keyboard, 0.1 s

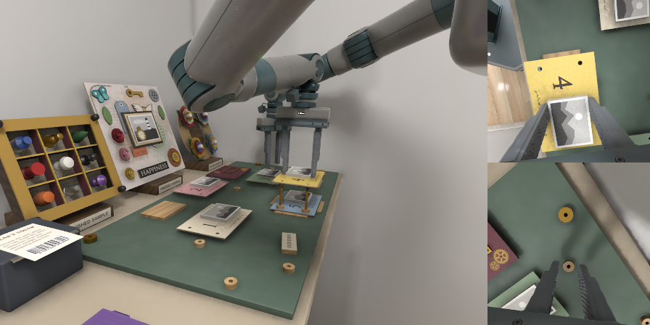R 118 247 1142, 0 100 -1, 91 0 41, 32. L 152 192 771, 0 100 0, -93 0 36, 63. Base. Camera 295, 1 22 98, 100 -3 0

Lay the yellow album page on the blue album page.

L> x5
